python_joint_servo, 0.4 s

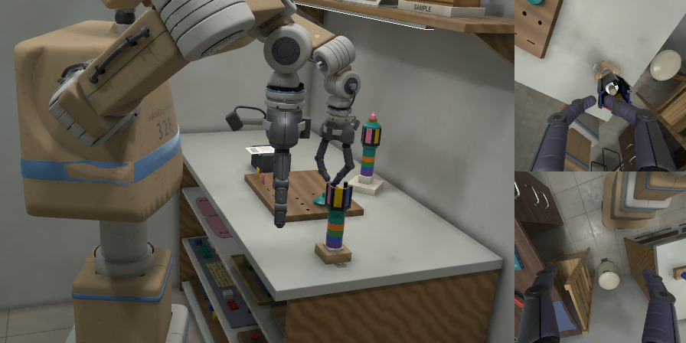R joints 135 40 -106 124 -83 35 81, 313 -266 353, 0 0 -100, 0 100 0, 126, tips 0 -74 146, 0 74 147. L joints 111 18 -126 77 -66 26 -71, 468 238 212, -1 0 -100, 77 -64 -1, 11, tips 0 14 145, 0 -14 146. Torso joints 537. Base. Camera 269 -1119 701, 1 94 -34, 100 1 5
right.servo_j([2.353, 0.701, -1.847, 2.159, -1.450, 0.609, 1.414])
right.gripper.move(0.126)
right.move_thumb(0.000, -0.074, 0.146)
right.move_index(0.000, 0.074, 0.147)
left.servo_j([1.945, 0.309, -2.192, 1.352, -1.145, 0.446, -1.238])
left.gripper.move(0.011)
left.move_thumb(0.000, 0.014, 0.145)
left.move_index(0.000, -0.014, 0.146)
torso.move(0.537)
base.move(0.000, 0.000, 0.000)

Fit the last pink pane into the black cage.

left.servo_j([1.986, 0.523, -2.191, 1.518, -1.179, 0.369, -1.164])
left.gripper.move(0.012)
left.move_thumb(0.000, 0.015, 0.145)
left.move_index(0.000, -0.013, 0.146)
